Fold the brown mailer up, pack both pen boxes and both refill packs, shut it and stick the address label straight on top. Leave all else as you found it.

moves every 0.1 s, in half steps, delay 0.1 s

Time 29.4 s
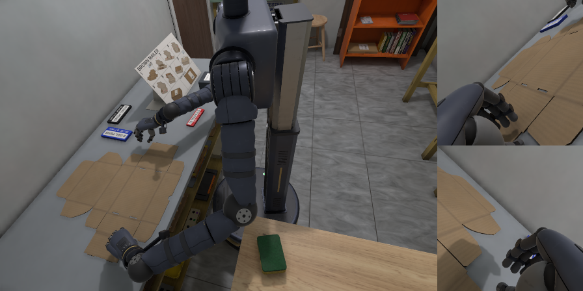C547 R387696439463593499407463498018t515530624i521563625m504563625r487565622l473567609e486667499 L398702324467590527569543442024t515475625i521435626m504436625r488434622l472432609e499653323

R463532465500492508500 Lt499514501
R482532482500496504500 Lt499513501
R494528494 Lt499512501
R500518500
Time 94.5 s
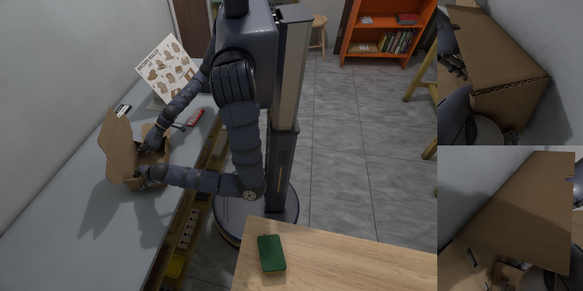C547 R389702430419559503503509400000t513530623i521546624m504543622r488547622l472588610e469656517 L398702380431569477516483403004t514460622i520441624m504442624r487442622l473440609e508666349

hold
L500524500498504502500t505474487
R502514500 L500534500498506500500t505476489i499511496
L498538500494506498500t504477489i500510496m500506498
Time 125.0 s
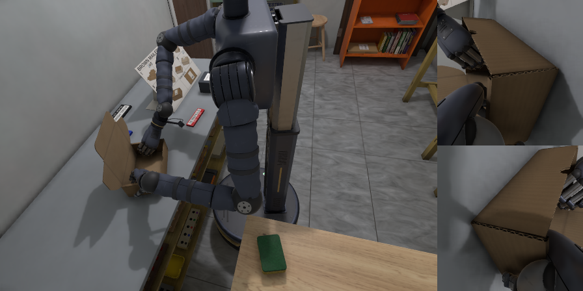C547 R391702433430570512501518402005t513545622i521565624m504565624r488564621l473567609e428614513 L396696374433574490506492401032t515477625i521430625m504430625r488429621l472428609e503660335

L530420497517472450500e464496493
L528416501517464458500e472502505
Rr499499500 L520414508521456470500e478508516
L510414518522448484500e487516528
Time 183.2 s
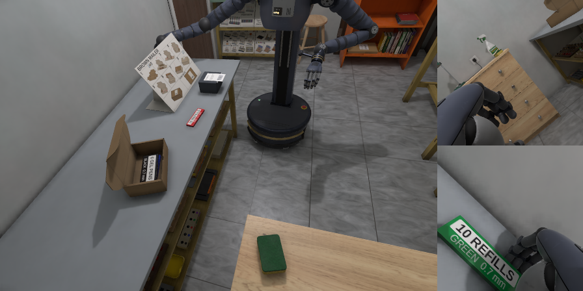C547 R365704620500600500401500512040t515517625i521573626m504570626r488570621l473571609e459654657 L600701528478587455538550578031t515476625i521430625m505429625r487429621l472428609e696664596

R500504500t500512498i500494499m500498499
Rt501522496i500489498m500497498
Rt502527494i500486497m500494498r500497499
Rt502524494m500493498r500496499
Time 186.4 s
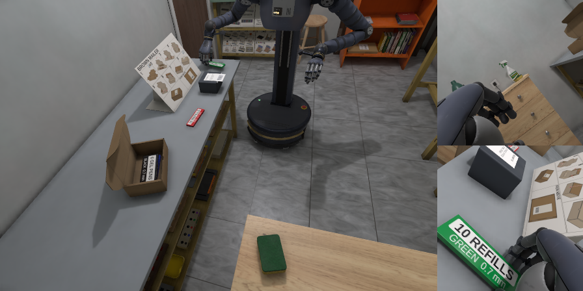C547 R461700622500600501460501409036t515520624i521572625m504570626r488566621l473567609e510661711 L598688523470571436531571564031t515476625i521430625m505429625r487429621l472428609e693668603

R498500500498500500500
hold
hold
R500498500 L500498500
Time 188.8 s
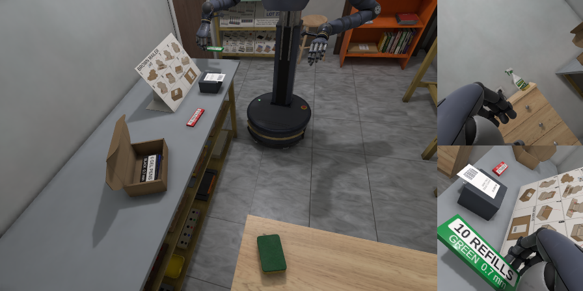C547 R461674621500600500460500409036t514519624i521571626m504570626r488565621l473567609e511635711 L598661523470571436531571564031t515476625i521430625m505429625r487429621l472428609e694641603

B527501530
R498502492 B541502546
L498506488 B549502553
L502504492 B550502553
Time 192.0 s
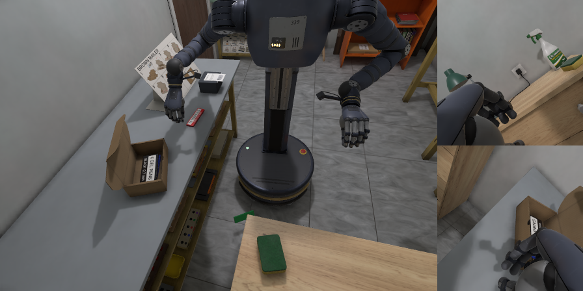C547 R439673459498600502481502402008t515535624i521559625m504559625r487558621l473558609e477631569 L594661393485572432516570570031t515476625i521430625m505429625r487429621l472428609e672637506

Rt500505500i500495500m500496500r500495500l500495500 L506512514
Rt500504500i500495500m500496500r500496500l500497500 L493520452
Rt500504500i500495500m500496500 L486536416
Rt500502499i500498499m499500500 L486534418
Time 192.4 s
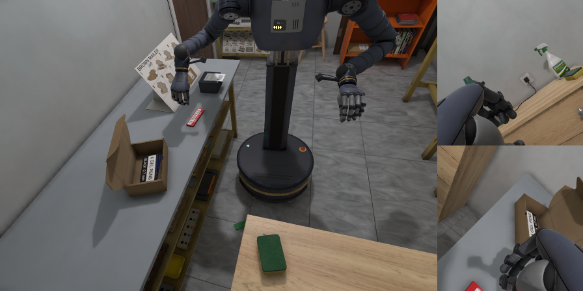C547 R442671473499600497481497402000t515541624i521553626m504554625r487552622l473553609e466636560 L597658408485569429516573567031t515476625i521430625m505429625r487429621l472428609e670642496

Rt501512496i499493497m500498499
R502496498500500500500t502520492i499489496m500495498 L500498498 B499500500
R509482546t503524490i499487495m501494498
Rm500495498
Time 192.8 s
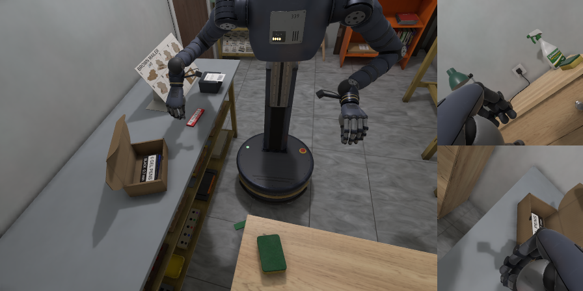C547 R439675457500600504481504402000t515545623i522552626m504551624r487551622l473553609e470634564 L594664391485573433517568571031t515476625i521430625m505429625r487429621l472428609e672640500

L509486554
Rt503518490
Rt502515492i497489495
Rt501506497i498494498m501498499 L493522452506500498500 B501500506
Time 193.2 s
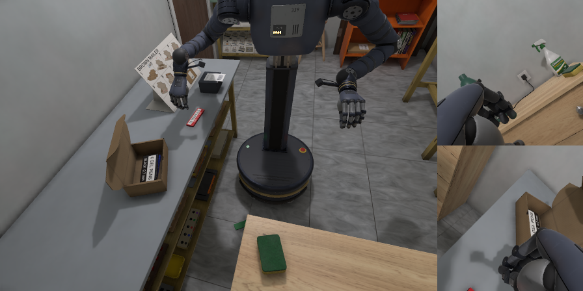C547 R441672471499600498480498402000t514548623i523552626m504551625r487551622l473553609e470634565 L597659405484569429516572567031t515476625i521430625m505429625r487429621l472428609e672640500

Rt500497500i499499499m500501500 B501500515
Ri499499500 B499500526
L506490524 B496500536
L504494516 B494500546
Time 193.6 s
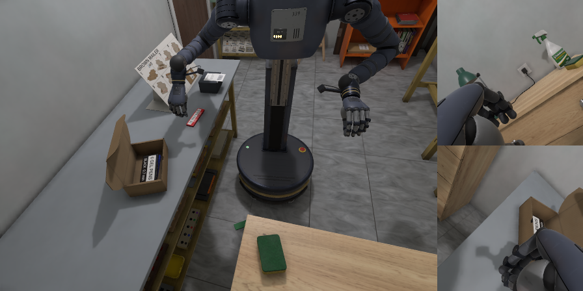C547 R442674458500600501485501401000t514544623i522552626m504552625r487551622l473553609e466635559 L600662399488572431514570570031t515476625i521430625m505429625r487429621l472428609e672641503

R500502494i500498499m500499500 B494500555
R500504488502500500500i500498499 B494500562
Rt501502500 L502502498 B494500568
B493500573
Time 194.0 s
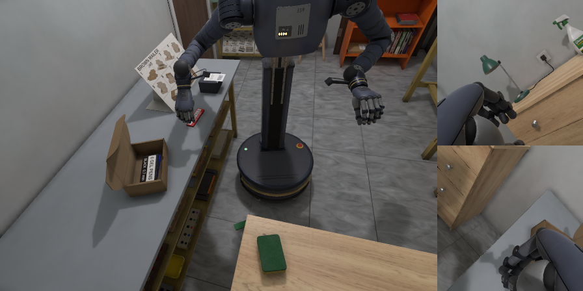C547 R452674444499600501501501400000t514543623i522552626m503552625r487551622l473553609e461635546 L618662411499571430502570571031t515476625i521430625m505429625r487429621l472428609e672641524

B492499577
B492499579
Rm501500500 B492499580
B492499578
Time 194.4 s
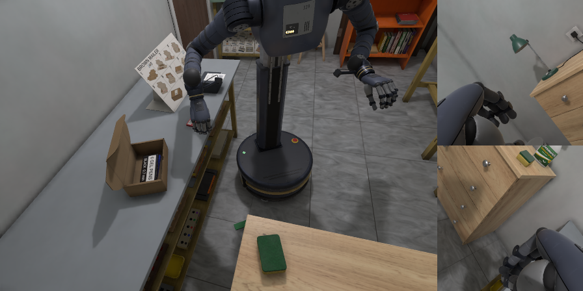C547 R474674422499600500527501404000t514544623i522552626m503552625r487551622l473553609e455635520 L642661434517571432484570569031t515476625i521430625m505429625r487429621l472428609e665640560

R500500500 B492499576
B493499572
B494500567
B494500560
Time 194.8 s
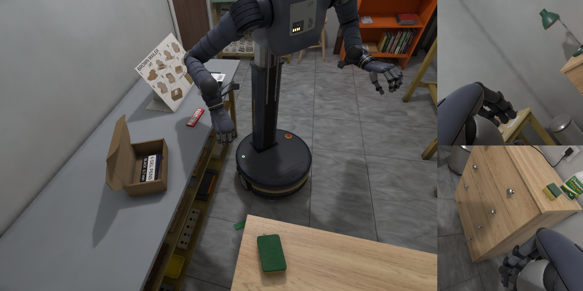C547 R497674409499600500548501412000t514543623i522552626m504552625r487551622l473553609e456635500 L658661458532571437469570564031t515476625i521430625m505429625r487429621l472428609e652640585

B495500552
B496500544
Ri499497500 B497500534
R498500500 L500500498 B497500524
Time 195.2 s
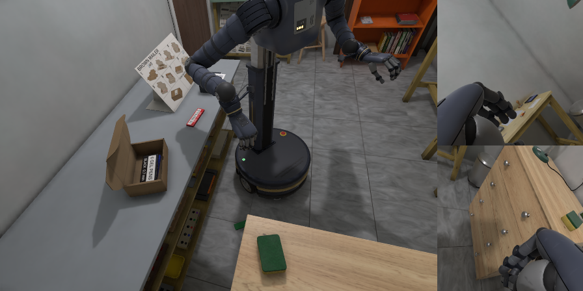C547 R513674402499600500560501420000t514544623i522552626m504552625r487551622l473553609e459635488 L666661475541571443460570558031t515476625i521430625m505429625r487429621l472428609e641640599

Rt501502499 B498500513
R496500500 L498500496
hold
R500500500
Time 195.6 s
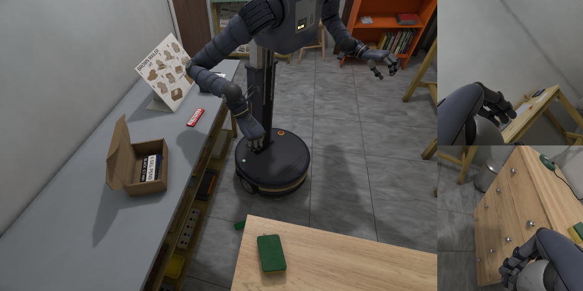C547 R517674401499600500563501422000t514543623i522552626m504552625r487551622l473553609e460635486 L667661479543571444458570557031t515476625i521430625m505429625r487429621l472428609e639641601

hold
L500500502
hold
hold
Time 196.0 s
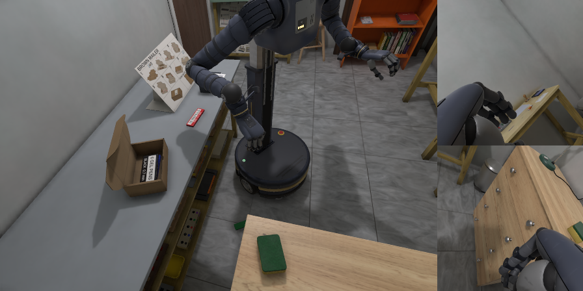C547 R517674401499600500563501422000t514543623i522552626m504552625r487551622l473553609e460635486 L667662479543571444458570557031t515476625i521430625m505429625r487429621l472428609e639641601

hold
Re512514504
Re538542513
Re560564515
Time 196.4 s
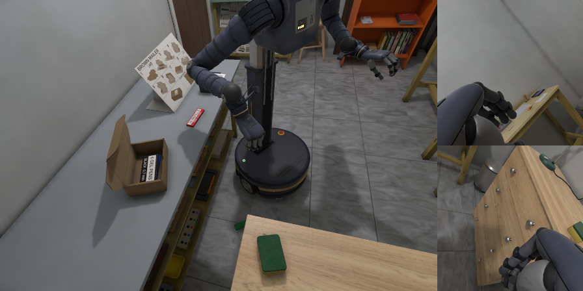C547 R517674401499600500563500422000t514543623i522552626m504552625r487551622l473553609e463639487 L667661479543571444458570557031t515476625i521430625m505429625r487429621l472428609e639641600

R500500500e572568513
Re576564507
Re580558504
Re582554498
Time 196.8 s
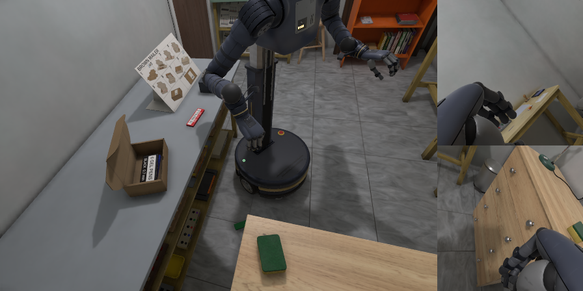C547 R517674401499600500563500422000t514543623i522552626m504552625r487551622l473553609e475650489 L667661479543571444458570557031t515476625i521430625m505429625r487429621l472428609e639641600

Re566540495
hold
hold
hold
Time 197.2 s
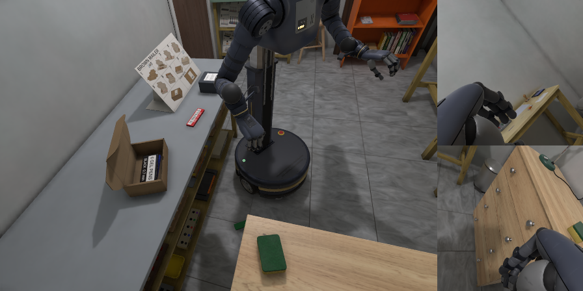C547 R517674401499600500563500422000t514543623i522552626m504552625r487551622l473553609e488658489 L667662479543571444458570557031t515476625i521430625m505429625r487429621l472428609e639641600

R492542510500504500500t501502500i500499499r500501500l500501500e483484534
R486582518500510500500t500490502i501510502m499511502r499511502l498511502e465464561
R480598524500512500500t500471503i501529503m499526503r499527502l497524503e457456563
R480598524500512500500t500460501i500534501m500535501r499536500l499530500e455454549
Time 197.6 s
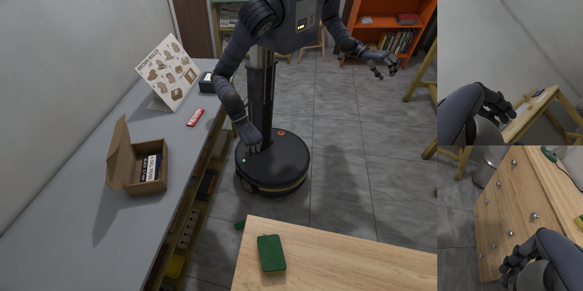C547 R514688404499600500559501419015t514533625i523563628m504563627r486563624l470565612e482652498 L667661479543571444458570557031t515476625i521430625m505429625r487429621l472428609e639641600

R480600524500512500500t500468499i499524498m500526498r501527498l501524497e457456533
R480600524498512500500t501483498i499515497m500516498e466464521
R480598524498512498500i499508498r501506499l502508498e486482518
R480598524500512500500l501507498e494492508
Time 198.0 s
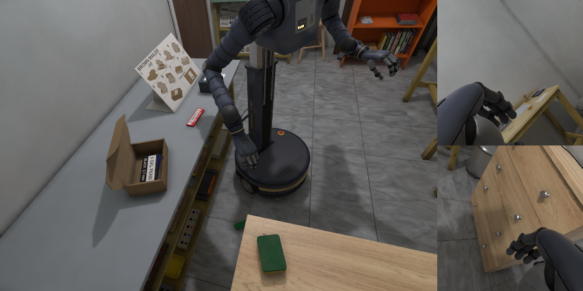C547 R510707409499600500552501415072t515502624i522589626m504590626r487590622l472585610e476645503 L667662479543571444458570557031t515476625i521430625m505429625r487429621l472428609e639641601

R482598524500512500500l500507498e504500504
R482598522498512500500l499506498e504504498
R482598522498512500500e502506490
R480596522500510500500e506512486
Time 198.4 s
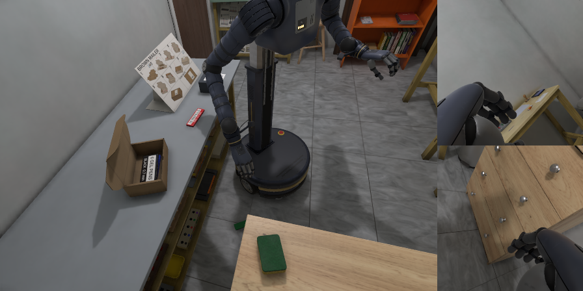C547 R506728413500600500544500410075t515501624i521592626m504592626r487592622l472593608e476645503 L667662479543571444458570557031t515476625i521430625m505429625r487429621l472428609e639641601

R480596522500510500500
R482596522500512500500
R482596522500512500500
R484590520500510500500
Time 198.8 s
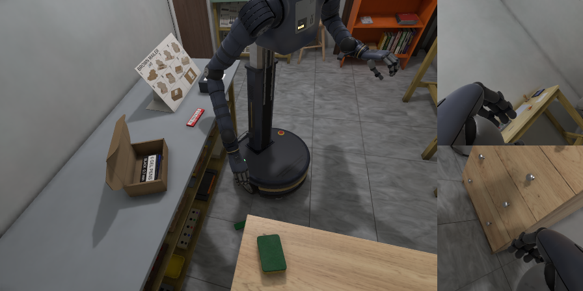C547 R501752419500600500535500406075t515501624i521592626m504592626r487592622l472594608e478650496 L667661479543571444458570557031t515476625i521430625m505429625r487429621l472428609e639641601

R488556514500506500500
hold
hold
hold
